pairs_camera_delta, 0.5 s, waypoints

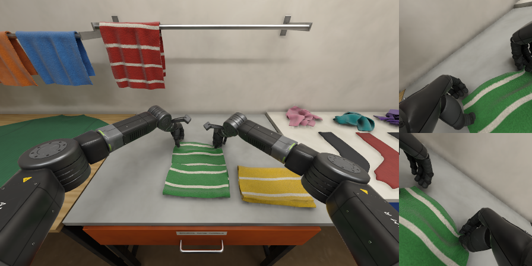R 83 61 741, -13 80 58, -12 -60 79, 0, tips 16 38 125, 21 52 126, 5 50 126, -12 47 122, -27 49 109. L -99 40 736, 13 82 56, -13 57 -81, 48, tips 15 -15 124, 21 -79 125, 4 -78 125, -12 -78 122, -27 -81 109. Base. Head 0 30. Camera 680, 0 -80 -60

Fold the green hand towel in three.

R: position x=+1 y=+2 z=+1 rotation rx=+0.0 ry=+0.1 rz=+0.0 thumb thumb_x=+5 thumb_y=+41 thumb_z=-24 index index_x=-3 index_y=-24 index_z=-12 middle middle_x=+0 middle_y=-12 middle_z=-7 ring ring_x=+0 ring_y=+0 ring_z=+0 little little_x=+0 little_y=+1 little_z=+0 | L: position x=+0 y=-7 z=+7 rotation rx=-1.1 ry=+0.0 rz=+0.0 grip=+1 thumb thumb_x=+0 thumb_y=+1 thumb_z=+0 index index_x=+1 index_y=+0 index_z=+0 middle middle_x=+0 middle_y=+0 middle_z=+0 ring ring_x=+0 ring_y=+0 ring_z=+0 little little_x=+0 little_y=+0 little_z=+0 | base forward=+0 left=+0 turn_left=+0.0
